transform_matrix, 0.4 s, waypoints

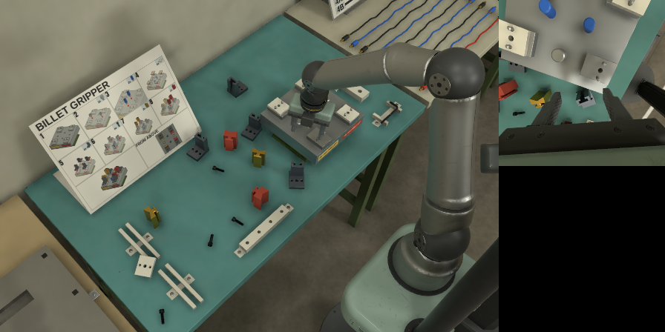R 484 -69 152, 5 -3 -100, -91 -42 -3, 66. Base. Camera -17 663 1251, 40 -40 -82, -71 -71 0
matrix: 0.421 -0.906 0.049 0.484 -0.905 -0.423 -0.033 -0.069 0.051 -0.030 -0.998 0.152; gripper: 0.066
base: 0.000 0.000 0.000

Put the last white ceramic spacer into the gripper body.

matrix: 0.795 -0.598 0.100 0.502 -0.596 -0.801 -0.055 0.078 0.113 -0.016 -0.993 0.141
